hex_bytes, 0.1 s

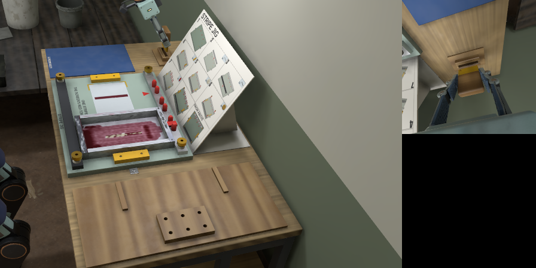R -43 853 1596, 45 88 14, -32 2 95, 59. Base. Camera 943, 7 63 77, 99 -12 0

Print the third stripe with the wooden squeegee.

80D80481B800800800A41800800800
